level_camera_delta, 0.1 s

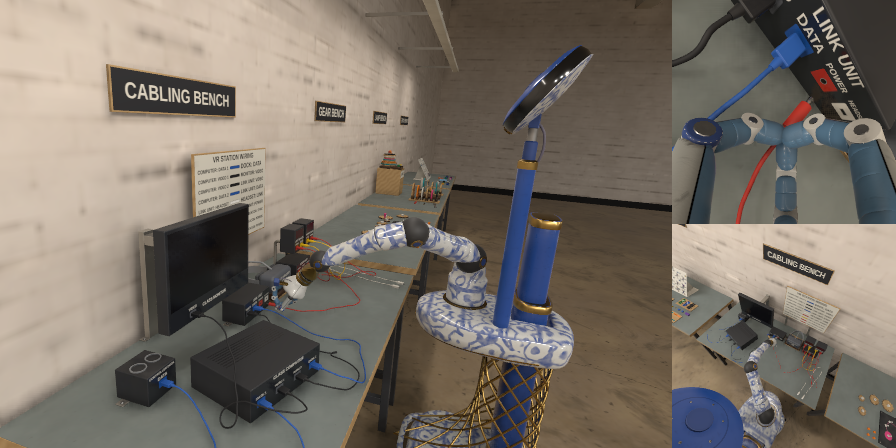R -175 659 1365, -60 78 20, 0 -25 97, 0, tips 0 -8 133, 5 3 130, -7 7 133. Base. Camera 702, 1 24 97, 100 -6 0

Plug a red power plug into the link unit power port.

R492501502498502499510t500517486i483490483m522485478 B500500500
